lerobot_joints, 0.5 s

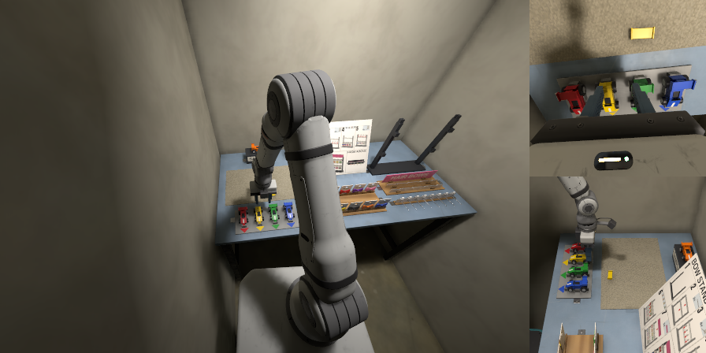R joints -17 32 123 0 25 14, 473 129 879, -1 0 -100, 5 -100 0, 47. Torso joints 532. Base. Head -3 48. Camera 3 146 1563, 67 -4 -74, -5 -100 0
{"j1.pos": -17.2, "j2.pos": 32.1, "j3.pos": 123.0, "j4.pos": 0.5, "j5.pos": 25.5, "j6.pos": 13.7, "grip.pos": 43, "t1.pos": 532.3, "forward.pos": 0.0, "left.pos": 0.0, "turn_left.pos": 0.0, "pan.pos": -3.0, "tilt.pos": 47.6}

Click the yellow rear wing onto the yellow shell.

{"j1.pos": -9.6, "j2.pos": 41.1, "j3.pos": 110.1, "j4.pos": 0.5, "j5.pos": 29.4, "j6.pos": 8.5, "grip.pos": 43, "t1.pos": 532.4, "forward.pos": -0.1, "left.pos": 0.0, "turn_left.pos": 0.0, "pan.pos": -3.0, "tilt.pos": 47.6}
